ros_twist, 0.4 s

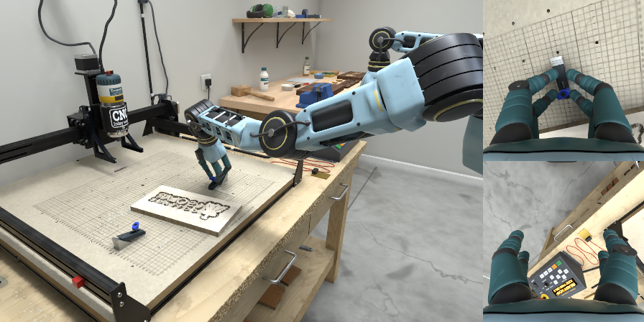R 570 12 209, 0 0 -100, 0 100 0, 112, tips 19 -66 131, 19 66 131, -19 66 131, -19 -66 131. L 589 497 46, 30 -21 -93, -83 -53 -15, 10, tips 19 11 131, 19 -15 131, -19 -16 132, -19 17 131. Camera -309 598 481, 90 -18 -40, -20 -98 0

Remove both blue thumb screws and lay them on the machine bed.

right_twist: {linear: {x: 0.001, y: 0.001, z: 0.000}, angular: {x: 0.00, y: 0.00, z: 0.00}}
right_gripper: {position: 0.112}
right_thumb: {thumb_x: 0.000, thumb_y: 0.000, thumb_z: 0.000}
right_index: {index_x: 0.000, index_y: 0.000, index_z: 0.000}
right_middle: {middle_x: 0.000, middle_y: 0.000, middle_z: 0.000}
right_ring: {ring_x: 0.000, ring_y: 0.000, ring_z: 0.000}
left_twist: {linear: {x: 0.015, y: 0.033, z: -0.002}, angular: {x: -0.23, y: 0.17, z: 2.14}}
left_gripper: {position: 0.002}
left_thumb: {thumb_x: 0.000, thumb_y: -0.008, thumb_z: -0.004}
left_index: {index_x: 0.000, index_y: 0.013, index_z: -0.005}
left_middle: {middle_x: 0.000, middle_y: 0.008, middle_z: -0.003}
left_ring: {ring_x: 0.000, ring_y: -0.011, ring_z: -0.004}
